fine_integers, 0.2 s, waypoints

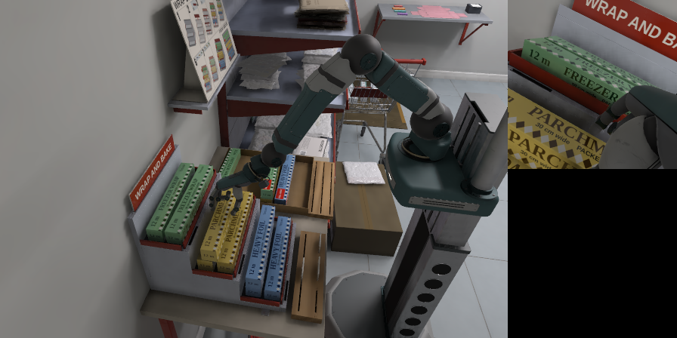R 649 246 1072, 14 32 -94, 99 1 15, 31, tips 15 18 125, 15 82 125, 6 45 63. Base. Camera 407 986 1845, 15 -77 -62, -98 -19 -1
64896,24619,107160,-20711,-21355,-5067,3098,1452,1750,12458,1466,8225,12541,618,4472,6283,0,0,0

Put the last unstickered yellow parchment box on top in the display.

64657,24329,107697,-20538,-22230,-7785,3319,1455,1395,12456,1467,8039,12540,618,4361,6600,3,1,2
